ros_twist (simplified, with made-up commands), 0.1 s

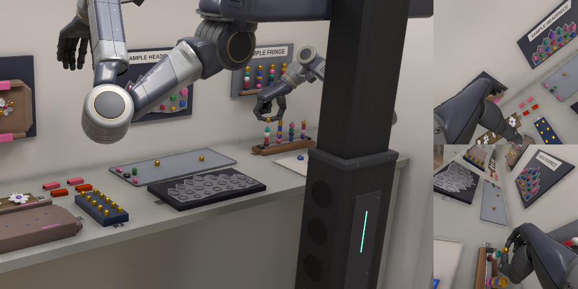R 454 -241 919, 2 6 -100, 39 92 6, 4, tips 18 33 106, 18 59 108, 7 45 65, -10 42 57, -22 41 52. L 355 401 1149, 0 0 -100, -100 0 0, 96, tips 15 12 123, 21 -106 124, 4 -106 125, -13 -107 122, -28 -104 102. Base. Camera -941 947 1434, 77 -55 -31, -57 -82 6

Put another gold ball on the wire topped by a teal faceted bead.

right_twist: {linear: {x: 0.002, y: -0.002, z: -0.044}, angular: {x: 0.00, y: 0.00, z: -0.13}}
right_gripper: {position: 0.001}
right_thumb: {thumb_x: 0.000, thumb_y: 0.000, thumb_z: 0.000}
right_index: {index_x: 0.000, index_y: 0.000, index_z: 0.000}
right_middle: {middle_x: 0.000, middle_y: 0.000, middle_z: 0.000}
right_ring: {ring_x: 0.000, ring_y: 0.000, ring_z: 0.000}
right_little: {little_x: -0.004, little_y: 0.000, little_z: -0.010}
left_twist: {linear: {x: 0.000, y: 0.000, z: 0.000}, angular: {x: 0.00, y: 0.00, z: 0.00}}
left_gripper: {position: 0.096}
left_thumb: {thumb_x: 0.000, thumb_y: 0.000, thumb_z: 0.000}
left_index: {index_x: 0.000, index_y: 0.000, index_z: 0.000}
left_middle: {middle_x: 0.000, middle_y: 0.000, middle_z: 0.000}
left_ring: {ring_x: 0.000, ring_y: 0.000, ring_z: 0.000}
left_little: {little_x: 0.000, little_y: 0.000, little_z: 0.000}
cmd_vel: {linear: {x: 0.000, y: 0.000}, angular: {z: 0.00}}
